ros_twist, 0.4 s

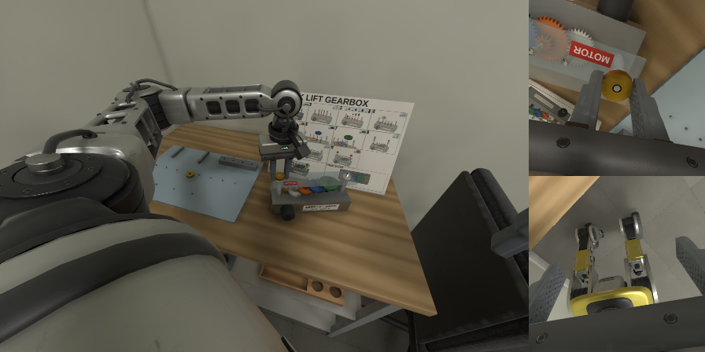R 300 -100 324, 0 0 -100, 0 -100 0, 110. L 391 290 129, 0 0 -100, -82 58 0, 27. Base. Head 45 43. Camera 99 59 468, 52 52 -68, 71 -71 0

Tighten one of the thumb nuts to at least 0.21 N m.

right_twist: {linear: {x: 0.000, y: 0.000, z: 0.000}, angular: {x: 0.00, y: 0.00, z: 0.00}}
right_gripper: {position: 0.110}
left_twist: {linear: {x: 0.000, y: 0.000, z: 0.000}, angular: {x: 0.00, y: 0.00, z: -1.29}}
left_gripper: {position: 0.019}
cmd_vel: {linear: {x: 0.000, y: 0.000}, angular: {z: 0.000}}
head: {pan: 0.00, tilt: 0.00}
